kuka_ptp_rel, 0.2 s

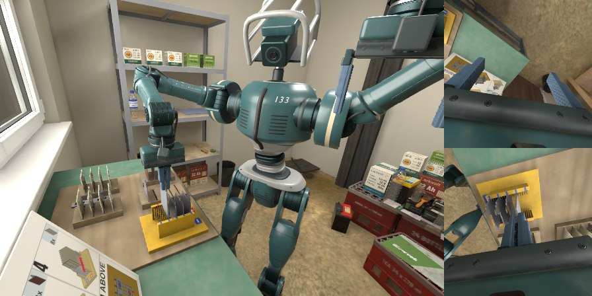R joints 109 35 -112 105 -77 76 -2, 442 -134 1033, 0 0 -100, 92 -39 0, 2. L joints -12 134 37 96 136 -101 30, 372 309 1306, 0 0 -100, 0 100 0, 110. Torso joints 452. Base. Camera 755 288 1350, -76 -54 -36, -59 80 5

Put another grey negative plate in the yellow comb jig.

R: PTP_REL {A1 -0.99, A2 -0.15, A3 -0.52, A4 -0.01, A5 -1.01, A6 -0.94, A7 0.24}
R: GRIP(0.5)
